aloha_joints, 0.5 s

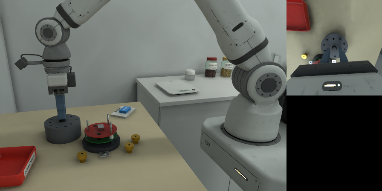R joints 16 30 98 0 51 -15, 588 -153 74, 0 0 -100, -1 -100 0, 28. Torso joints 484. Base. Camera 552 519 343, -28 -90 -32, -96 29 1
[0.282, 0.532, 1.714, -0.001, 0.891, -0.268, 0.26, 0.484, 0.000, 0.000, 0.000]

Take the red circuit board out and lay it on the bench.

[0.229, 0.333, 1.899, -0.002, 0.906, -0.214, 0.26, 0.484, 0.000, 0.000, 0.000]
